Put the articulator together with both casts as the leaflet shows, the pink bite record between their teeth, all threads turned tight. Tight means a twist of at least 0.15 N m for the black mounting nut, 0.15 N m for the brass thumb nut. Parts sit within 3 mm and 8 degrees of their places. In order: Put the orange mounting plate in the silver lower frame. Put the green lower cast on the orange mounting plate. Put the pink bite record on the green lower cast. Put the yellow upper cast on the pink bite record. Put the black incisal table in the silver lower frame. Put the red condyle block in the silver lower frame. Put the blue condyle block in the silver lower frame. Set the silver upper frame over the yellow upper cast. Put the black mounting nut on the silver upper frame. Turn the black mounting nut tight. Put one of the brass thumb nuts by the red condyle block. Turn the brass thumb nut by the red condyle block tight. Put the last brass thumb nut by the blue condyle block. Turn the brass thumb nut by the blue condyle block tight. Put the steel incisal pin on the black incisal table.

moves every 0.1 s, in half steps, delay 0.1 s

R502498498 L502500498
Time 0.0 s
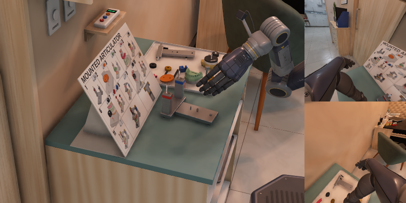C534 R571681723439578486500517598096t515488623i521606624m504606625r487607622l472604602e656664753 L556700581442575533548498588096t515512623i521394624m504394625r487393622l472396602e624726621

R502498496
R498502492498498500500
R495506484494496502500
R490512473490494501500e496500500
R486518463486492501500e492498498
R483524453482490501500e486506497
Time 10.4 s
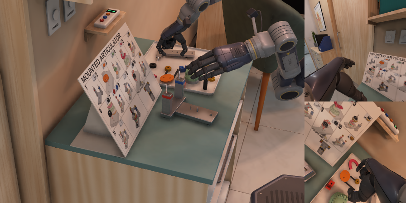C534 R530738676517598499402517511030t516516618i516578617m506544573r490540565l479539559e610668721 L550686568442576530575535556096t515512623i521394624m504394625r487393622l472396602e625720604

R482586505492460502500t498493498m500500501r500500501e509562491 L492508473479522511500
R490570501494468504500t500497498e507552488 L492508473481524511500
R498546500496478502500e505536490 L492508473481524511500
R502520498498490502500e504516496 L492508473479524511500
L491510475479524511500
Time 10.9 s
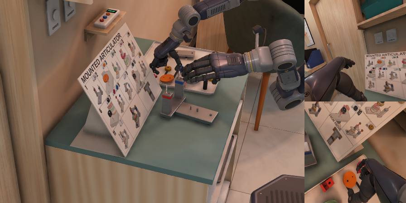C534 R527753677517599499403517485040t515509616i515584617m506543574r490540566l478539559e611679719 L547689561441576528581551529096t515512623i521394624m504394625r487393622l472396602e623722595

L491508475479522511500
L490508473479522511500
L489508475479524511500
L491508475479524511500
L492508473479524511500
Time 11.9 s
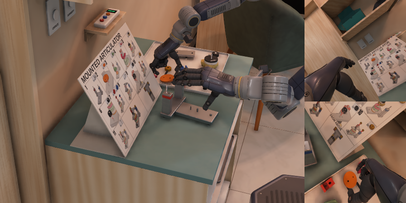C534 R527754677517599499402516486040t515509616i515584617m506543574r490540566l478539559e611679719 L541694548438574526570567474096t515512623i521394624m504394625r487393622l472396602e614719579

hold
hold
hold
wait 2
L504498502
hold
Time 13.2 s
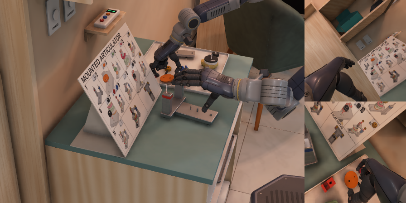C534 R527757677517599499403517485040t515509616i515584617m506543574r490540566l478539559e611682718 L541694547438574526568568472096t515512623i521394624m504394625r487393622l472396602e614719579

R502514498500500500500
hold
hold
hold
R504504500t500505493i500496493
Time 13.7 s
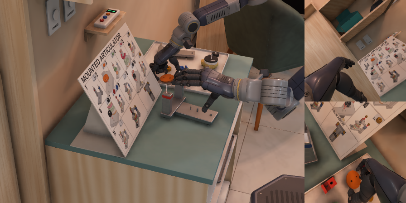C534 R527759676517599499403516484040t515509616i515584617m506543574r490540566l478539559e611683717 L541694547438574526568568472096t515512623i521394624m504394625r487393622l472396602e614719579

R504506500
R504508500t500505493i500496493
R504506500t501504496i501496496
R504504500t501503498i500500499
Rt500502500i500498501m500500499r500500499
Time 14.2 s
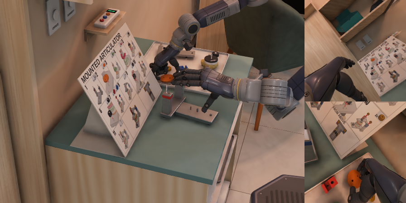C534 R528761676517599499403517484031t516515607i516579608m506543574r490540566l478539559e611683717 L541694547438574526568568472096t515512623i521394624m504394625r487393622l472396602e614719579

R502504500t500504500i500496501m500500497r500500497l500500498
Rl501500497
Rm500500497r500500497
Rm500500497r500500497l501501498
Rm500500497r500500497l500500498
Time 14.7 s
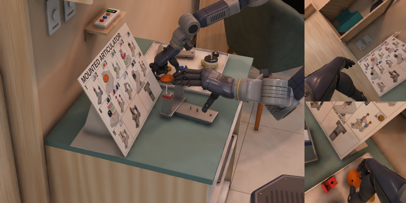C534 R528761676517599499403516484031t516515608i516579609m506544570r490540562l479540556e611684717 L541694547438574526568568472096t515512623i521394624m504394625r487393622l472396602e614719579

hold
R504502500m500500497r500500497l500500498
R504494500
R504480502
R508456500i501496499m500501498r500501499l500501498e501474516
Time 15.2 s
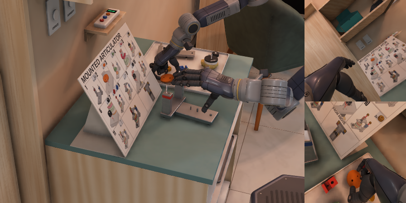C534 R528760676517599499403517484031t516516608i515579610m506544566r490540559l479540554e611683718 L540694547438574526568567472096t515512623i521394624m504394625r487393622l472396602e614719579

R514432499500500502500e506462528
R529414492500502504500e512454539
R543404483500502506500m500500499r499501499e517450543
R554408467502502506500e514454533
R561418454502502504500e509458521
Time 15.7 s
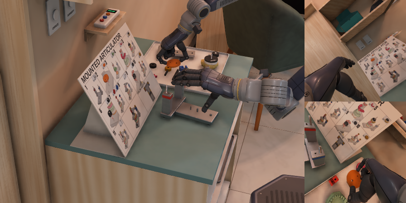C534 R536737672512599499402512486031t516516608i516579609m506545564r490542558l478541552e615670728 L541694547438574526568568472096t515512623i521394624m504394625r487393622l472396602e614719579

R564434438500502504500e500460508
R563450424500502504500
R558470411500502504500
R550484403500502504500
R538506396500502504500e460504441
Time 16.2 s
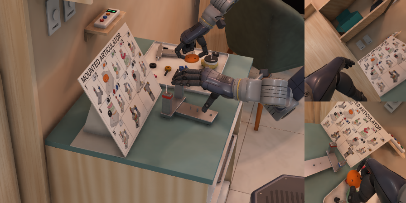C534 R551726651508600499401507488031t516516608i516579609m506544564r490542558l478541552e611664725 L541694547438574526568568472096t515512623i521394624m504394625r487393622l472396602e614720578

R526524395500502504500e455512423
R514542401502502504500e459526417
R505558410502502506500e467538416
R495572424500502506500e477544420
R488582439500502506500e486548429
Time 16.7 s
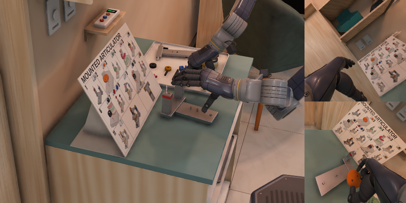C534 R554739625503600500401503490031t516516608i516579609m506544564r490542558l478541552e602671703 L541694547438574526568568472096t515512623i521394624m504394625r487393622l472396602e614719579

R488578461500502506500e495546446
R491564481e502536468
R496536494498500504500
R500512500
hold
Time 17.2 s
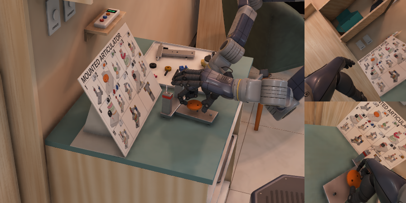C534 R551753619500600499400500491031t516516608i516579609m506544564r490542558l478541552e601679695 L541694547438574526568568472096t515512623i521394624m504394625r487393622l472396602e614719579

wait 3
R502496502
hold
hold
R500498502
hold
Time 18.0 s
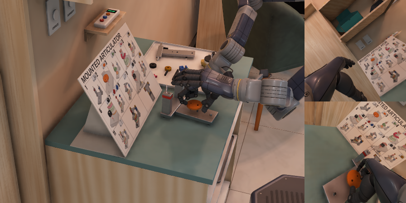C534 R551753620500600499400500491031t516516608i516579609m506544564r490542558l478541552e601679695 L541694547438574526568568472096t515512623i521394624m504394625r487393622l472396602e614719579

R502498502
hold
R504500502496500502500
R504506502
R504512504498500502500
R502514502
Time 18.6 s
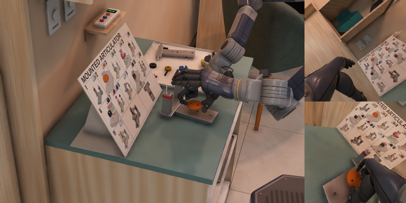C534 R551754620499600497400499490031t516516608i516579609m506544564r490542558l478541552e602681696 L541694547438574526568568472096t515512623i521394624m504394625r487393622l472396602e614719579

R502516502
R502516500
R502514502
R502510502
hold
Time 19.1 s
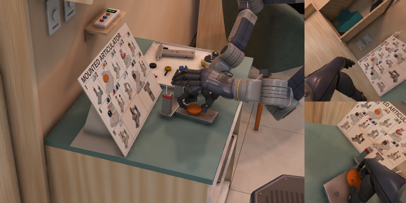C534 R551758620499600497400499491031t516516608i516579609m506544564r490542558l478541552e603683696 L541694547438574526568568472096t515512623i521394624m504394625r487393622l472396602e614719579

hold
hold
Rt500502500i500498499
Rt500499500i500499500
Rt500498502i500502502
Rt500498503i500503505
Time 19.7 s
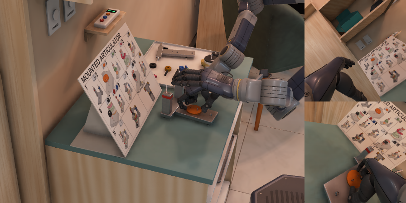C534 R551758620499600497400499491032t516515608i516579610m506544564r490542558l478541552e603683696 L541694547438574526568568472096t515512623i521394624m504394625r487393622l472396602e614719579

Rt500495508i500505508m500500501
Rt500493512i500510514m500499504r500500503l500499503
Rt499484513i500517512m500499507r500500504
Rt499483509i500517507m500499507r500499503
Rt498484503i500513500m500500505r500500502l501498503
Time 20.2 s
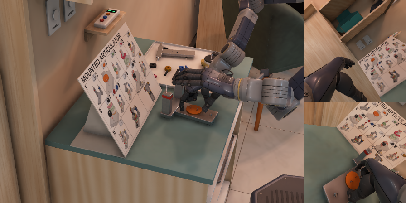C534 R550755619498600497400498491046t516509625i515598626m506543571r490541561l478540555e602682696 L541694547437574526568568472096t515512623i521394624m504394625r487393622l472396602e614719579

R510524505500500498500t501484499i500501500m500500503r500500502l501498503
R512524505t502485497r500500502l501499503
Rm500500501r500500502
Rt501496499i499500500r500499503l500501502
R510512503t500507501i499494501m500500499r500499501l500501501
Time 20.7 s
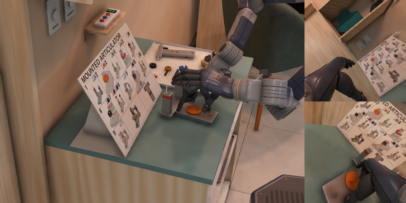C534 R551756620500600497400499491066t515491623i515601625m506543574r490541564l479539558e602682696 L541694547438574526568568472096t515512623i521394624m504394625r487393622l472396602e614719579

R508510502t500512502i500492502m500500497r500500498l501501498
R506506502
R504502502i500493502m500500497r500500497e498496500
R502500502i500494501m500500497r500500497l500500498
R502486502500502502500m500500497l500500498
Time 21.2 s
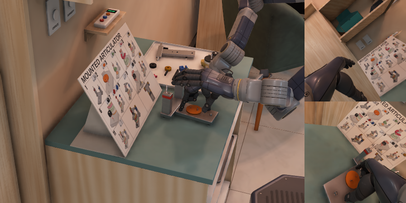C534 R551756620499600497400499491055t515499625i515593627m506543570r490540562l479540556e602681696 L541694547438574526568568472096t515512623i521394624m504394625r487393622l472396602e614720579

R502466504500506502500m500500497r500500497l500500498
R503440510498512504500t500494499i500504499m500500506r500500502l500500502
R505418520496522504500i500511497r500500503e495462518
R504408536496528504500t500493499i500511497e497458524
R503410550496530504500r500500502l500500502e502462534
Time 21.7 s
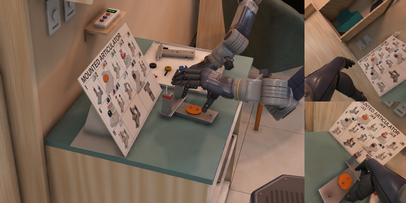C534 R551739624496600495400496506056t515496624i515593627m506543574r490540563l478540557e601674701 L541694547438574526568568472096t515512623i521394624m504394625r487393622l472396602e614719579

R504418562494530504500i500503499r500500502e509470547
R506426572494530504500i500503499r500500502l500500502e513472549
R505436580494530504500r500500502e519474555
R505444588494530504500i500503499l501500501e525480558
R504458594494530502500r500500501e530488560
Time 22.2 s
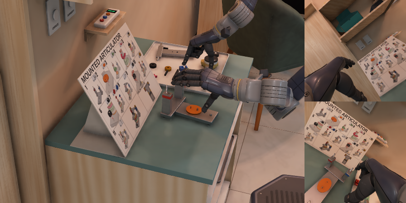C534 R552720644490599491406493534058t515495624i515592627m506543574r490540565l478539559e606667715 L541694547438574526568568472096t515512623i521394624m504394625r487393622l472396602e614719579

R506472599494528502500e536494560
R506492601494528502500i500503499e542500563
R506516599492530502500e545516555
R505544588492530502500e541530543
R504566572492530502500i500503499e536540530
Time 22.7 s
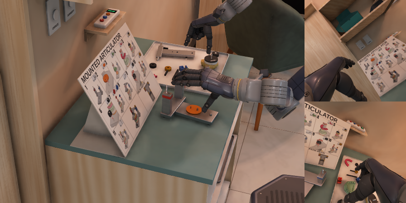C534 R553721670485598487419496559057t515495624i515590628m506543574r490540566l479540559e618669731 L541694547438574526568568472096t515512623i521394624m504394625r487393622l472396602e614719579

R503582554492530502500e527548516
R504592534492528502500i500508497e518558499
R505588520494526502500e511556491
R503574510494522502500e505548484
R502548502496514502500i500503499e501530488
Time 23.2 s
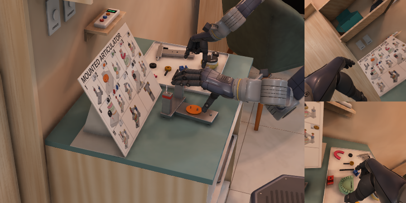C534 R553743679481597484437500577058t515495624i515593627m506543574r490540566l479539559e623683731 L541694547438574526568567472096t515512623i521394624m504394625r487393622l472396602e614719579

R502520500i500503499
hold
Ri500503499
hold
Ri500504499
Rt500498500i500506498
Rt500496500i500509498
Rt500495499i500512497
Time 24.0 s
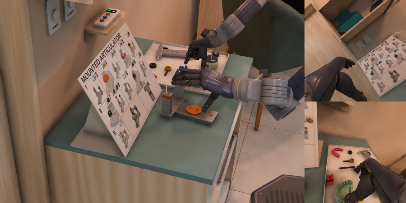C534 R553746679480597484438500579059t515494624i515592627m506543574r490540566l479539559e623684731 L541694547438574526568568472096t515512623i521394624m504394625r487393622l472396602e614719579

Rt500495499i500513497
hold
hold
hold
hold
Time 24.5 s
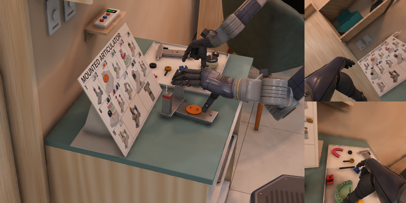C534 R553746679480597484438500579072t515488623i515606624m506543574r490540566l479539559e623684731 L541694547438574526568568472096t515512623i521394624m504394625r487393622l472396602e614719579

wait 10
R502498500500498500500i500498501
R504494498506488498500t500504501i500493502
R506490494510474499500
R509490489514460497500t500505501
R511492483516450495500t500505501i500497501e499462514
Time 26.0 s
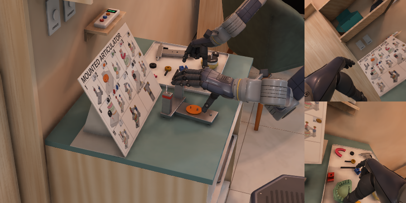C534 R554745678484598488425496566064t515492624i515599626m506543574r490540566l479539559e623681733 L541694547438574526568568472096t515512623i521394624m504394625r487393622l472396602e614719579

R511496483516446493500t500509502i500493502m500500497r500500498l500500498e499460514
R513498481517444491500t500502500i500498500m500500499r500500501l500499500e499462512
R513502481515444491500t500505501i500495501m500500498r500500499l500500499e497460510
R513504483513446491500t500504501i500497500m500500497r500500497l500500497
R511506487509456491500t500498499i500504499m500500502r500500501l500500501
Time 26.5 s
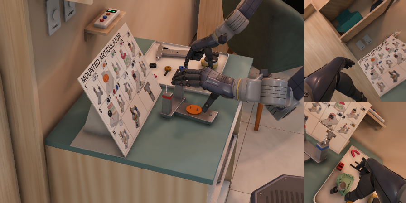C534 R557745673496600497402497519054t515499626i516593627m506543572r490540564l479539558e622671735 L541694547438574526568567472096t515512623i521394624m504394625r487393622l472396602e614719579

R506504492506468492500t500496499r500500502
R504502498504482496500m500500503r500500502l500500502
Rr500500501
hold
hold
hold
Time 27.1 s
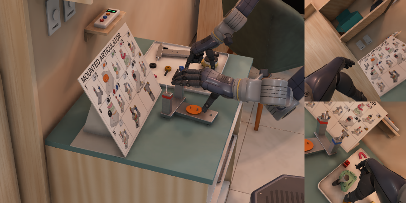C534 R558746672500600500400500504060t515496625i515598626m506543574r490540566l478539559e622668736 L541694547438574526568568472096t515512623i521394624m504394625r487393622l472396602e614719579

hold
R502500498
hold
R502500498
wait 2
R502512500
R502526500
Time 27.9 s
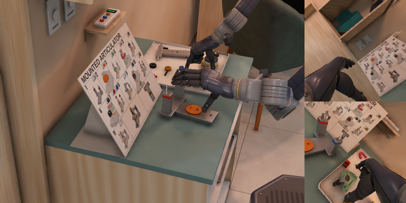C534 R558747672500600500400500504060t515496625i515598626m506543574r490540566l478539559e622669736 L541694547438574526568568472096t515512623i521394624m504394625r487393622l472396602e614719579

R502532500e496520492
R500530500e496514494
R502526498
R502522500
R502514500
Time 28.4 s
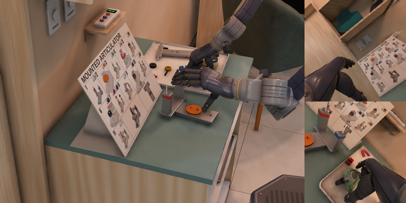C534 R558755672500600500400500504060t515496625i515598626m506543574r490540566l478539559e622674734 L541694547438574526568567472096t515512623i521394624m504394625r487393622l472396602e614719579

R502504500
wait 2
Rt500504500i500496500
hold
Ri500496500
Rt500503500i500496500
Rt500504500
Ri500496500
Rt500503500i500496500
Rt499503500i499496500
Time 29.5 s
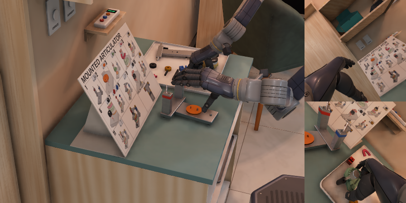C534 R558756672500600500400500504047t515504625i515588626m506543574r490540566l478539559e622674734 L541694547438574526568568472096t515512623i521394624m504394625r487393622l472396602e614719579

Rt499503500i499496500
Rt500503500i500501500
Ri500498500
Rt501511500i501489500m500500498r500500498l501500499
Rt501518499i501480499m500500497r500500497l501500497
Rt501521499i502478499m500500497
Rt501522498i502477498m500500497r500500497
Rm500500497r500500497l501500498
Rm500500497l501501498
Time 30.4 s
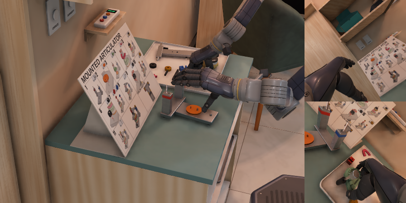C534 R558756672500600500400500504043t515507625i515586626m506543570r490540562l479539556e622674734 L541694547438574526568568472096t515512623i521394624m504394625r487393622l472396602e614719579

Rm500500497r500500497l500501498
Rm500500497r500500497l500500498
R502486500
R502466500m500500497r500501497l500501498
R500438500e498458508
R502412500e499442510
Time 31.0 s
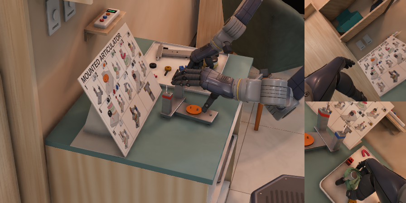C534 R558751672500600500400500504043t515507625i516586626m506543565r490540558l479540552e622670735 L541694547438574526568567472096t515512623i521394624m504394625r487393622l472396602e614719579

R502396500m500501498r499501499l500501499e503430512
R502392500e506430508 Le500500500
R501402486498488500500e506438504
R496420464498466500500m500501500r500502499e500450496
R492446441500448500500e491468489
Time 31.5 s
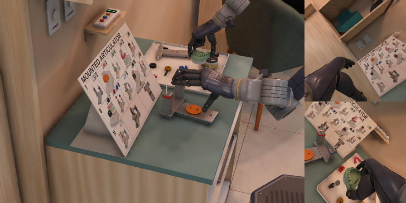C534 R558725670500600500400500497044t515507625i516586626m506544563r490541557l478542551e623653737 L541694547438574526568568472096t515512623i521394624m504394625r487393622l472396602e614719579

R487476423500438500500e475492476
R485500411500434500500e462508464
R488514409500434500500e460522462
R487522411500434502500e457536453
R487528413498432502500e459554451
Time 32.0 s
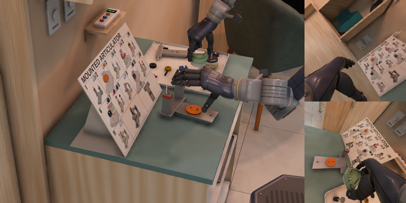C534 R554723648500600500419501442044t515507625i516586626m506545563r490543556l478542551e614655728 L540694547438574526568567472096t515512623i521394624m504394625r487393622l472396602e614719579

R489536415498432502500e458568439
R489544421500434502500
R490554429500434502500
R492566437500432500500
R497568454500438502500
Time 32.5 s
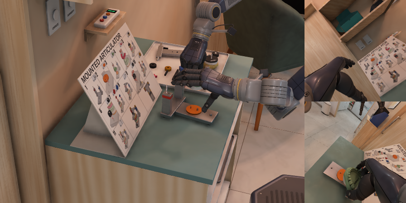C534 R550735626500600500468500405044t515507625i516586626m506545563r490543556l478542551e604675708 L541694547438574526568568472096t515512623i521394624m504394625r487393622l472396602e614719579

R502560474498450502500
R501540490498468502500
R502516498500486502500
hold
hold
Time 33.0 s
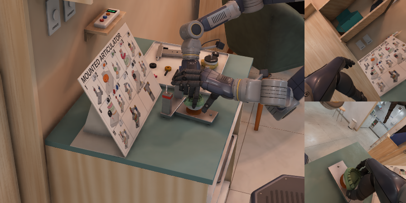C534 R550746620500600499500499400044t515507625i516586626m506545563r490543556l478542551e603682698 L541694547438574526568568472096t515512623i521394624m504394625r487393622l472396602e614719579

hold
hold
hold
R502496504
hold
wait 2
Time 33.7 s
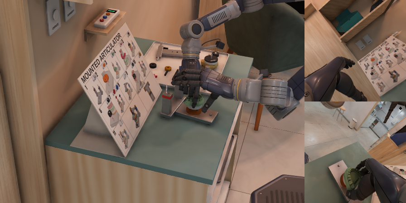C534 R550746621500600500500500400044t515507625i516586626m506545563r490543556l478542551e603682698 L541694547438574526568568472096t515512623i521394624m504394625r487393622l472396602e614719579

R502500502498500498500
R502502504496500494500
R502508502e497502490
R502514500e498500492
R502516500
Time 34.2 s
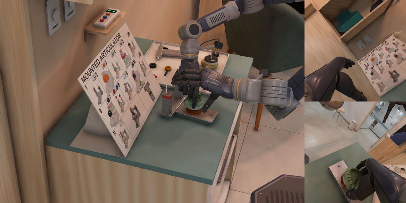C534 R549748621503600498500498400044t515507625i516586626m506545563r490543556l478542551e603683697 L541694547438574526568567472096t515512623i521394624m504394625r487393622l472396602e614719579

R504514500
R504514502
Rt502523498i501479498
hold
hold
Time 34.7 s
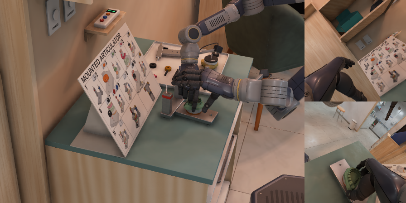C534 R550751621503600498500498400044t516506624i516586626m506545563r490543556l478542551e603684696 L540694547438574526568567472096t515512623i521394624m504394625r487393622l472396602e614719579

Rt501517499i500484499
Rt500506500i500494500
Rt500499500i500501500
R502494502t500498500i501502500
R502478502500502500500t500497500i501503500
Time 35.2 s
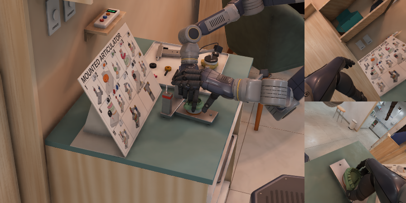C534 R550751621503600498500498400047t516505624i515588626m506545563r490543556l478542551e603684696 L541694547438574526568568472096t515512623i521394624m504394625r487393622l472396602e614719579

R504458504500506500500t500496500i501503500
R511438517498524502500t500492500i500508500m500499505r500498504l501498502
R522428533498546504500t499494500i499506500m500500506r500499504l501497503e520458595
R529430558496558504500m500500506r500498507l500498505e533444612
R531438576494562502500m500500506
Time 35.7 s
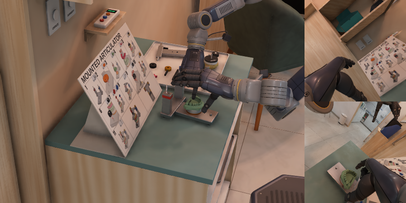C534 R553735628499600496470496405059t515497624i515596626m506545569r490541560l479539554e607674715 L541694547438574526568568472096t515512623i521394624m504394625r487393622l472396602e614719579

R527454590494564502500m500499505r500500504l500500503
R518470597494564500500m500499504r500500502e559444586
R504484600492564500500r500500502l501500502e560456572
R490496602490566499500e555474555
R476510599490566499500r500500502l500500502e546506539
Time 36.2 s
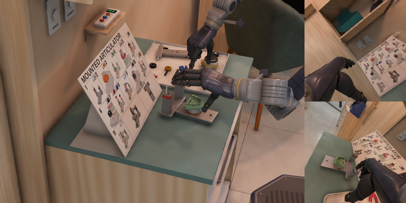C534 R555728654494599491421490439058t515497624i515596626m506544574r490541565l479539558e623661737 L541694547438574526568568472096t515512623i521394624m504394625r487393622l472396602e614719579

R462518594492564500500e534528526
R451528585492564498500l500500501e517544509
R439534576490566497500e506558496
R430536566488566497500e491558481
R424540555488564497500e472554464
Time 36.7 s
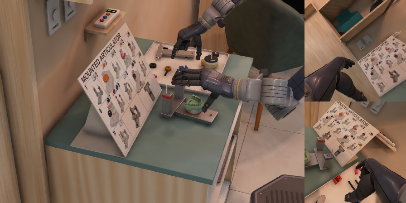C534 R540736677489598486401489496058t515497624i515596626m506544574r490541566l479539559e628673739 L541694547438574526568567472096t515512623i521394624m504394625r487393622l472396602e614719579

R417542545488564497500e459552449
R414546535488564497500e446546433
R411550521488564495500e437538414
R413550511486564495500e430528398
R430548500488556495500
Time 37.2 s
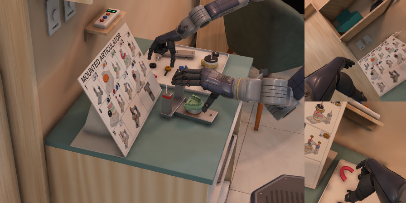C534 R516748686484597482416496553058t515497624i515596626m506544574r490541566l479539559e614683721 L541694547438574526568567472096t515512623i521394624m504394625r487393622l472396602e614719579

R450540493492542498500
R475524490494524500500
R492508494498510500500
R502500498
hold
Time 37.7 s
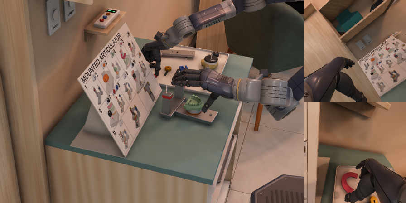C534 R509754685482597481429500570058t515497624i515596626m506544574r490541566l479539559e607685708 L541694547438574526568568472096t515512623i521394624m504394625r487393622l472396602e614719579

hold
R502508498500498500500
R504518500
R504520500
R504518500
